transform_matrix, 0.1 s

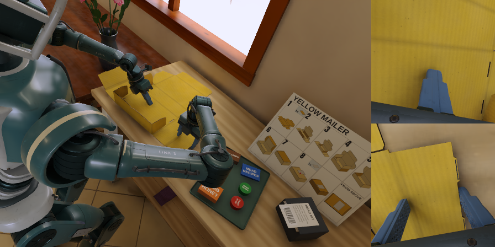R 491 -220 17, -1 8 -100, 1 -100 -8, 70. L 521 41 17, 24 -46 -86, -13 -89 44, 0. Base. Camera -77 -538 773, 60 36 -71, 66 -73 18
right matrix: 1.000 0.015 -0.010 0.491 0.015 -0.997 0.078 -0.220 -0.009 -0.079 -0.997 0.017; gripper: 0.070
left matrix: 0.964 -0.127 0.235 0.521 -0.006 -0.889 -0.457 0.041 0.267 0.439 -0.858 0.017; gripper: 0.000
base: 0.000 0.000 0.000

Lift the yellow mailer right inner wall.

right matrix: 1.000 0.014 -0.011 0.492 0.015 -0.997 0.079 -0.209 -0.010 -0.079 -0.997 0.041
left matrix: 0.968 -0.122 0.222 0.519 -0.011 -0.896 -0.445 0.041 0.253 0.428 -0.868 0.001
base: 0.000 0.000 -0.001
